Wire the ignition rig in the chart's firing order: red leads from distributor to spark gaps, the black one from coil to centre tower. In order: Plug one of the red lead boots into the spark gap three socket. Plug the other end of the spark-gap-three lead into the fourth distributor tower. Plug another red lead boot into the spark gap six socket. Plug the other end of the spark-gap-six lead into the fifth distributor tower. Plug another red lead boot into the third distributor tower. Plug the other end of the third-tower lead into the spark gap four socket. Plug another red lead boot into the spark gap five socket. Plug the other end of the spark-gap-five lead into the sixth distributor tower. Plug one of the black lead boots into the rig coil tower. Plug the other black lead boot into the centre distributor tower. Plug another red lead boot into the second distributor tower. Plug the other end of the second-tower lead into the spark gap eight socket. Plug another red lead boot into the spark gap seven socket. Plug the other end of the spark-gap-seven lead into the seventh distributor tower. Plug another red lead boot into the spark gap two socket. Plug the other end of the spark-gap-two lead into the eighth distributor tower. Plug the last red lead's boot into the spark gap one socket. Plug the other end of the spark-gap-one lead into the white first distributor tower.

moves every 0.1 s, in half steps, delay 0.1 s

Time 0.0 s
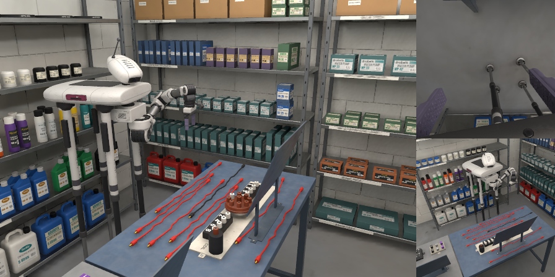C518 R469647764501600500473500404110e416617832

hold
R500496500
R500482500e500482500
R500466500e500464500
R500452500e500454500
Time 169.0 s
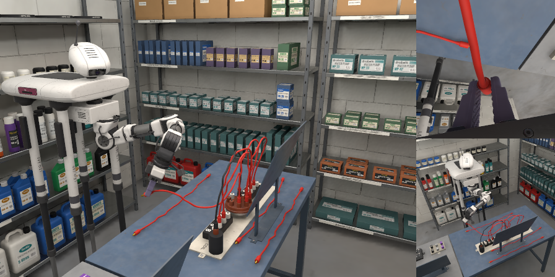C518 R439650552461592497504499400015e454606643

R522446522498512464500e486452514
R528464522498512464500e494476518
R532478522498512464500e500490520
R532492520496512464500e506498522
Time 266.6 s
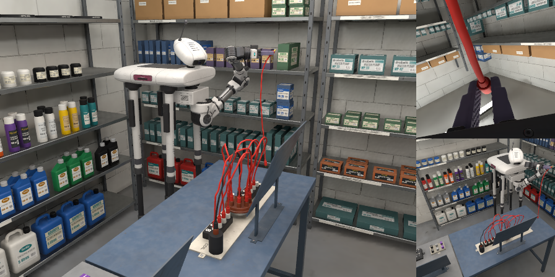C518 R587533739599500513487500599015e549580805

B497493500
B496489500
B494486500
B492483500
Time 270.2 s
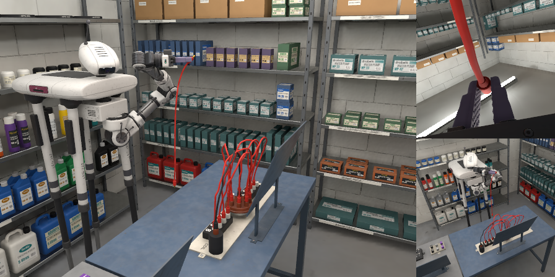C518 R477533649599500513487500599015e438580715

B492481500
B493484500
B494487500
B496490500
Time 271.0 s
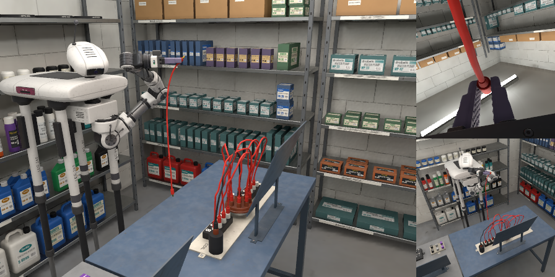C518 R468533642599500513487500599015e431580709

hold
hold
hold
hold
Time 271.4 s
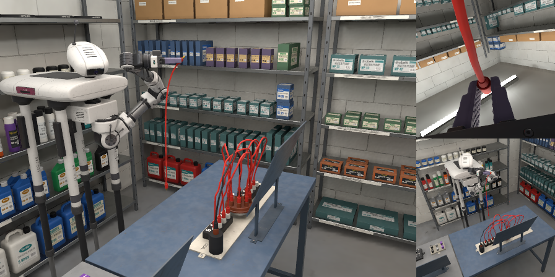C518 R469533642599500513487500599015e431580709

hold
hold
R500500494
R502500460500504502500
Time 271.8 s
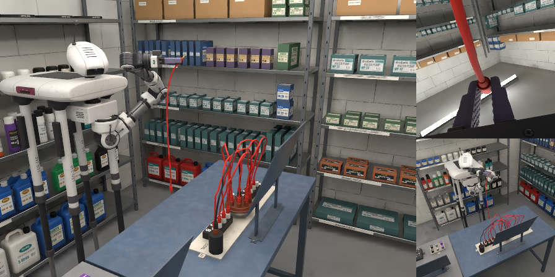C518 R468533642599500513487500599015e431580709

R507500422500506502500
R509500398500508502500
R507500388500510502500e527484412
R507500388500512504500e537498398
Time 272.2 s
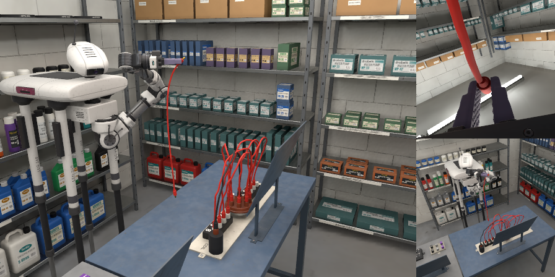C518 R470533628600501510490500600015e432576699

R509502386500512504500e533506394
R509502384500512502500e523506396
R507500384500510502500e515506398
R507500386500510502500e507504402
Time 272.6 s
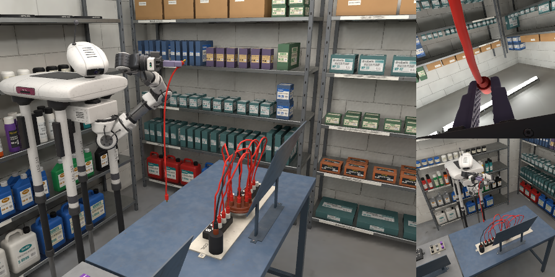C518 R472533600600504501499500600015e440576671

R507500386500512504500e507514398
R509498386500512504500e507530388
R509500386500512502500e503542380
R511508390500510504500e497552380
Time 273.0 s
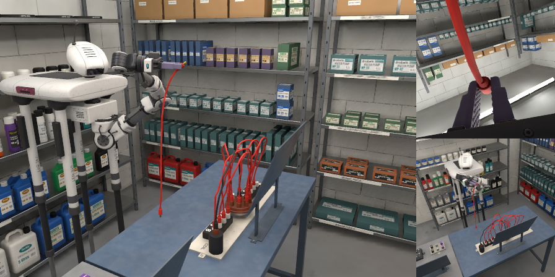C518 R474533579600507494506500600015e441579654

R513522402500508510500e489544396
R520556452502502520500
R526588506502496530500
R530604538502494536500e530528530
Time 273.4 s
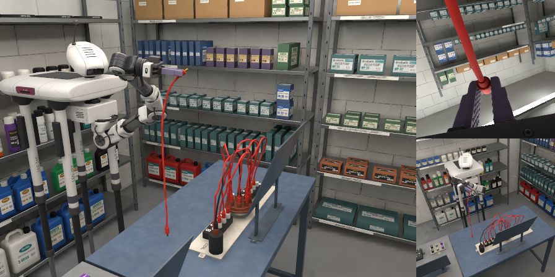C518 R478542560598518490510500600015e442590634

R530606546502492540500e524494564
R528606550504490540500e515474582
R524604556502490540500e513480580
R522604558500488538500e514494572
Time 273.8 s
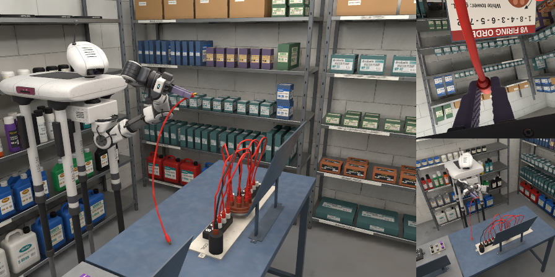C518 R484562569591541496504501600015e445589645

R522602558500486538500e514502564
R520600562500484536500e514510562
R516596566498484534500e516516562
R514594570496482532500e516522562
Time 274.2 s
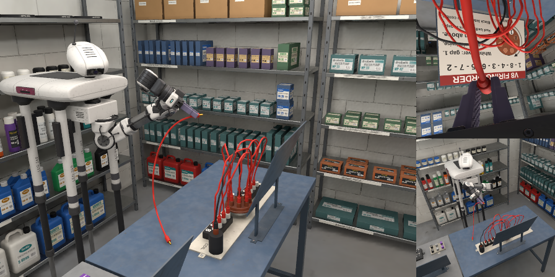C518 R488587584575566504493502600015e449590663

R514592570496480530500e510516566
R512590572496478528500e500504570
R510586574494476528500e502514568
R510582574492476528500e500518566
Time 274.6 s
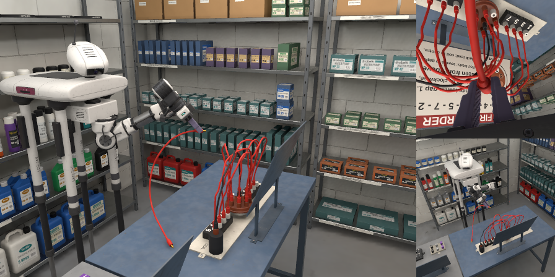C518 R491604597561579511479502598015e450592674

R512580570490476528500e500522562
R512572562488474526500e496516558
R510566558486472526500e496520552
R510560554486472524500e500532548
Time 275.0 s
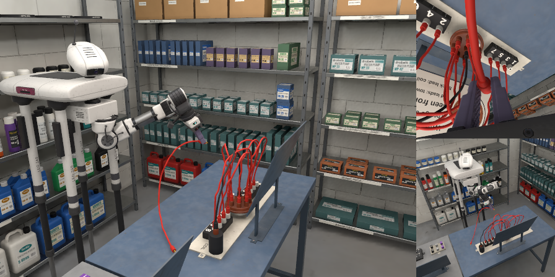C518 R493623613539591513459504591015e449597691

R512558548484472522500e498532546
R512554544484472522500e496530544
R512550542484474522500e492522542
R512546540482474520500e488514544
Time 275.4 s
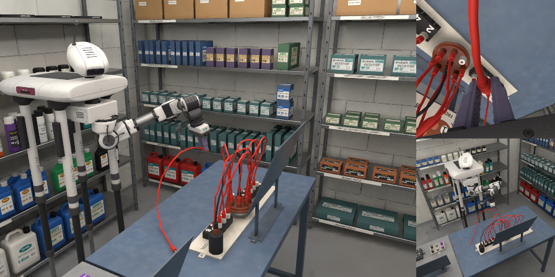C518 R495635624521597508440506580015e448604700

R514544538482472520500e492522538
R514542534480470518500e494534538
R514540532480470516500
R518536532480470514500
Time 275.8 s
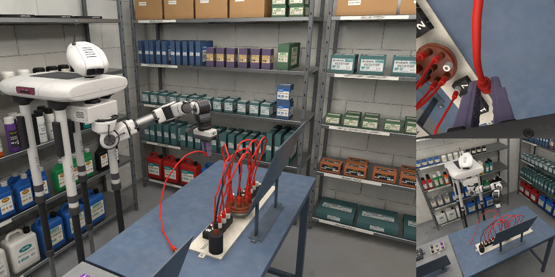C518 R498645632507600497424508564015e446610709

R520532530480470514500
R522528528482470510500
R524526528482468508500
R524524524480468506500
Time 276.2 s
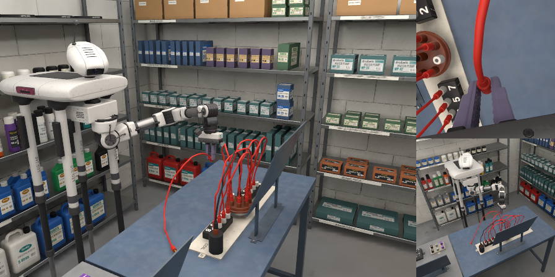C518 R501651638501599485412508547015e445617714

R526524524480466506500e484532532
R530522524482466504500e484524528
R530518524482466502500e486538526
R532516522482466502500
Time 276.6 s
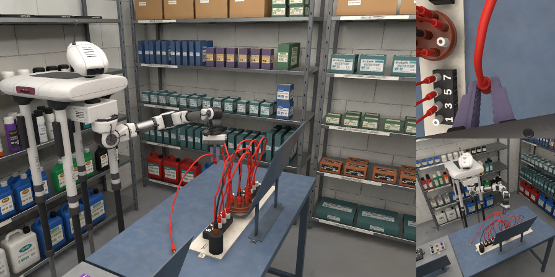C518 R508657644503595470402509519015e441626721

R532516520482466500500
R534516522484466498500
R534510520484466498500
R536508520484464496500
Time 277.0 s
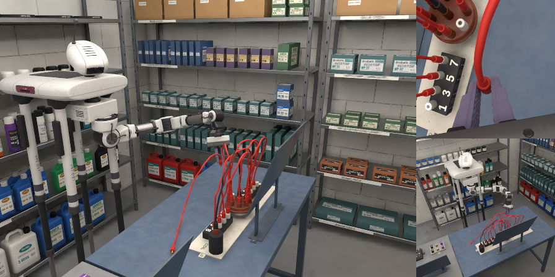C518 R515660648513591460401511492015e438633725

R536508518484464496500
R536508518484464496500e482516520
R536508520484464496500
R536506520486466494500
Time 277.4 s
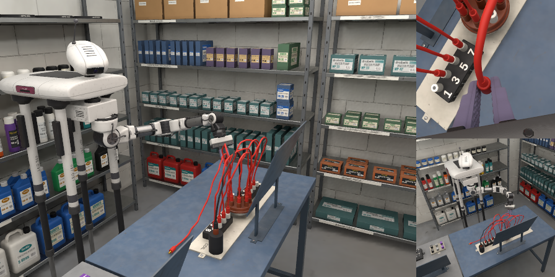C518 R522661652525586455406511468015e435636728

R536504520486466494500
R536506520486464494500
R538506520484464494500
R538506520484464496500e490514508
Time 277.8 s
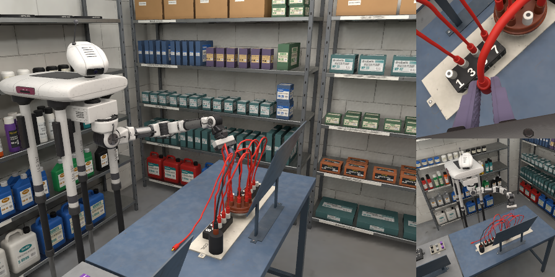C518 R529663657540580455418510444015e432640731

R540506520486464496500e492510506
R542508518486464494500e498514500
R546512516486466494500e502514496
R558520508486466494500
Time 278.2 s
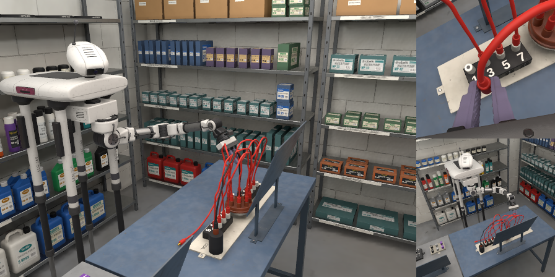C518 R539665662556572460439505421015e431644731

R570526498488468496500
R572532484492480498500
R564536474
R546536474500498498500e528508460
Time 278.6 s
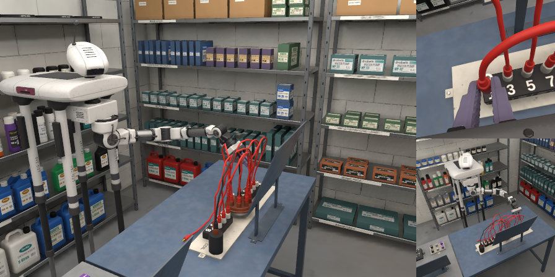C518 R552670661565568466454500411015e436646725

R528534482e518504474
R514520492e506504488
hold
hold
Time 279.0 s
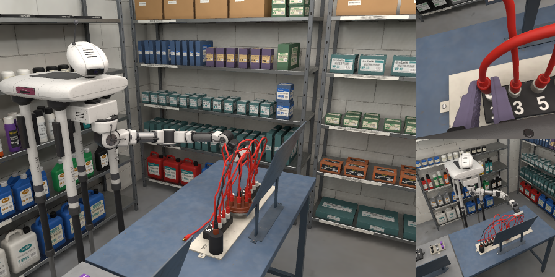C518 R559676658565568467454500411015e441648719

hold
hold
hold
R500510500498500500500
R502520500
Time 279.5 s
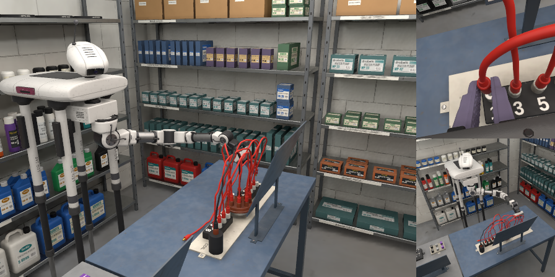C518 R559677658566568466454500411015e441649719

R502526500498500498500
R500524500
R500518500498500498500
R500516500
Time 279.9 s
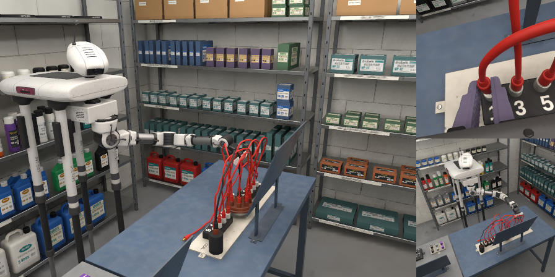C518 R559681658566567466454500411015e440651719

R500516500
R500514500
R498508500
R496506500
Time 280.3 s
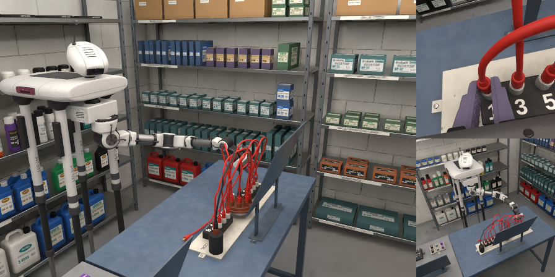C518 R559685658566566466454499411015e439654718

R500506500
R504506498
R502510498
R500512500
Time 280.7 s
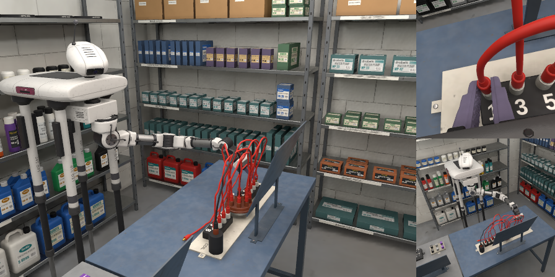C518 R560685658567566465454500411015e439654718

hold
hold
R496516502500500500500
R496526502
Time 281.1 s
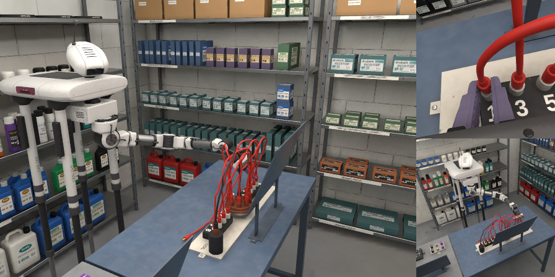C518 R560686657568564465454500411015e439655718

R498530502502500506500
R498528502504500512500
R500528500506500514500
R500526500508500516500
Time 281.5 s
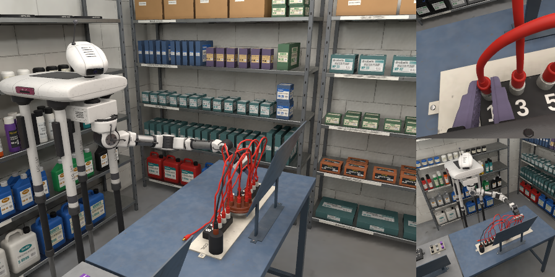C518 R560687657567565465454499411015e439656718

R500524500508500516500e518478484
R500522502508500514500
R498510502
R498504502502498504500
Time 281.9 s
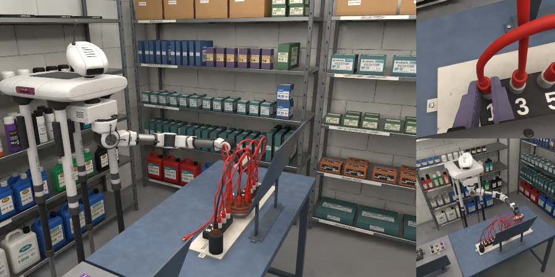C518 R560688657562571467454499411015e442652716

R496500502500498500500
R496496502498500496500
R496494502
hold
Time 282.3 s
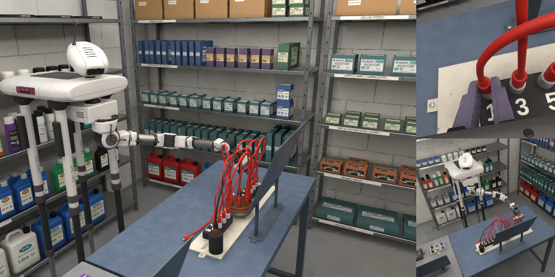C518 R560688657564569467454500411015e441653716

hold
R496498502
R496500502500500500512
hold
R498500502500500502500
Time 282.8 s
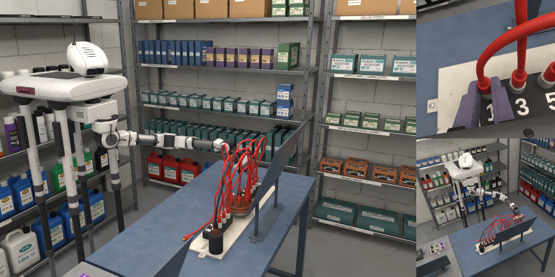C518 R560688657564569467454500411015e441653717

hold
hold
R498500502
R496498502
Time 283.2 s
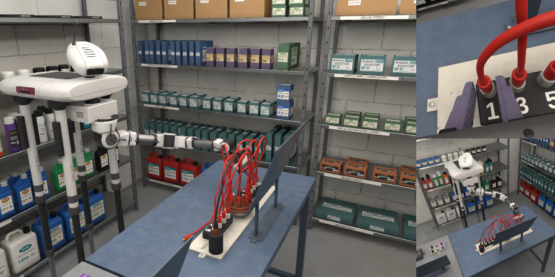C518 R560688658564569467454500411027e441653717

R484482508
R468464518
R446454532e464488554
R430452540500498504505e452486564
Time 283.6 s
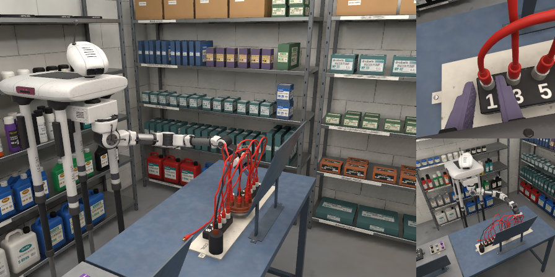C518 R553682661564569467454500411027e436652724

R432442542498492514500e464468552
R444428540496484522500e482448534
R460422532494480528500e498436516
R470422522494478532500
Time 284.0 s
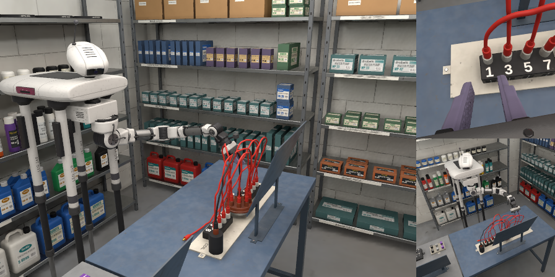C518 R541669669559575470462493408032e431646731

R472428506494476532500
R466438488494476532500
R454452464494476532500
R444466444494478532500e522454474
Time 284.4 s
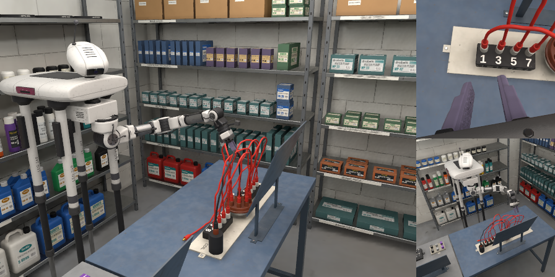C518 R533654667543587476485480403032e435631728

R436480426494478530500e522462472
R433490414496480528500e524476468
R433494408496480528500e528482460
R433494406494480528500e528480458
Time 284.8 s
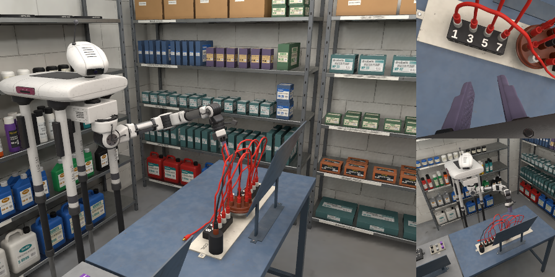C518 R521651652530593477502476403032e439626724

R433498406494480528500
R435500406494480526500
R437508404494480528500e530500448
R441512402494480528500e532498440
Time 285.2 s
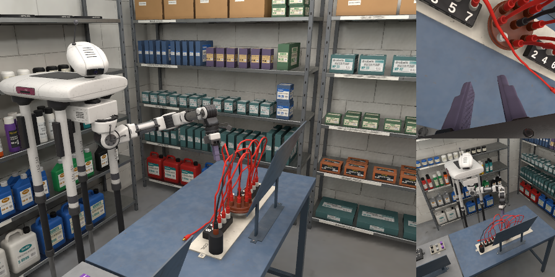C518 R507650631515596476522473406032e445623714

R445518400494478528500e530502438
R447522400494478528500e528508436
R451526400494480528500
R455530400494480528500
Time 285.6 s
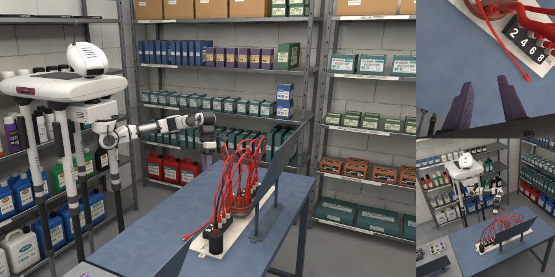C518 R494655606496596472544477413032e453625698

R459536400494480528500
R461542400494480528500e518530430
R465544400494478526500e514526436
R467544402494478526500e510530434
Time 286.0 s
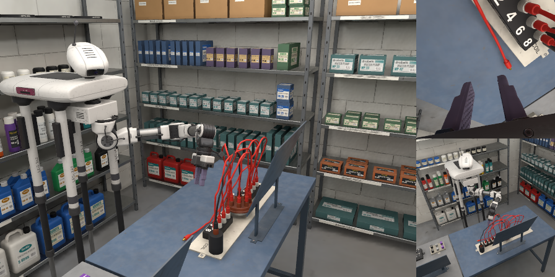C518 R486664584481592467561484423032e457631683

R467546402494480526500e506534434
R467548402494480526500
R471552404494480526500
R475558412494482524500
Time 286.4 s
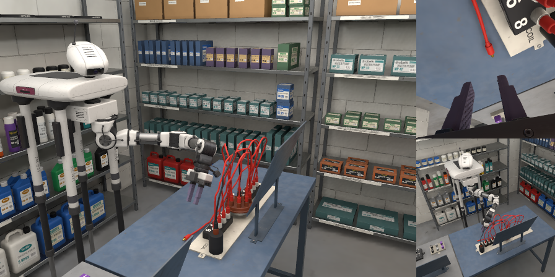C518 R479674563469586459574495433032e459639668

R488576444496486516500
R502588478496492508500e492550488
R510582502498496504500e494538502
R512562510
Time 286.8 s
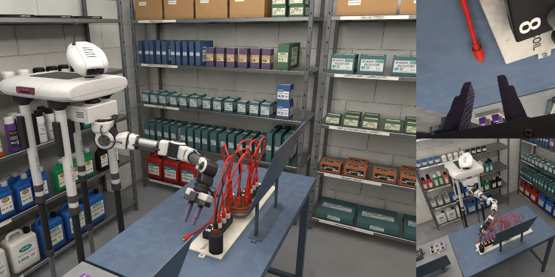C518 R478690556465582455579500438032e457647662

R506534508
hold
hold
R502498502
hold
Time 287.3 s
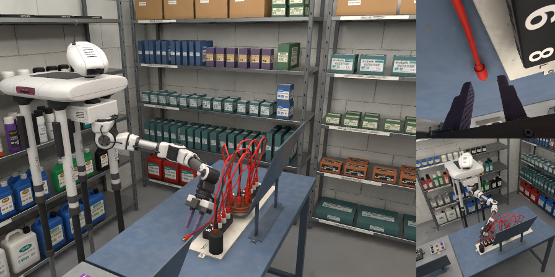C518 R479696557465582455579500439032e457651663

hold
hold
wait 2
R494514496500500498495
R486528490
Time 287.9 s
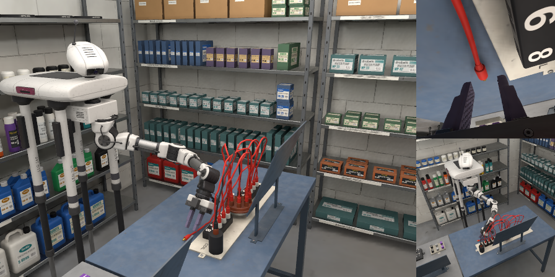C518 R479696557465582455579500439032e456652663

R482534488502500498500
R484532490
R490528494
R496524498
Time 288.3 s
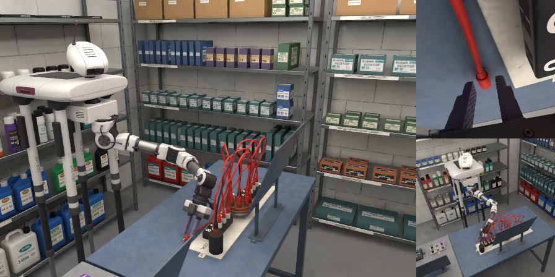C518 R476702555466583456579500439027e456654662

hold
R500506500
R500506500502500500473
hold
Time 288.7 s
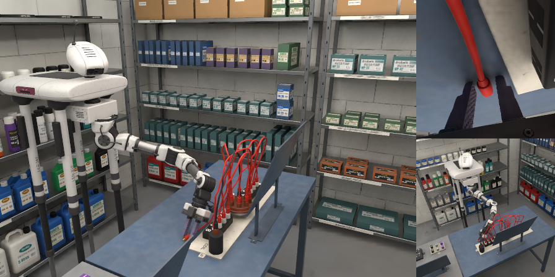C518 R476704555466583456579500439027e455656662

hold
hold
hold
hold
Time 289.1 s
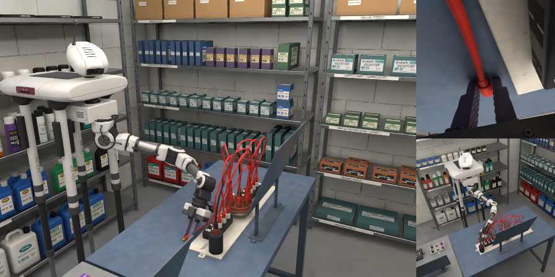C518 R476704555466583456579500439016e455656662

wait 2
R500484498
R498458502e508472506
R494428516504504494500
R492412534510510488500
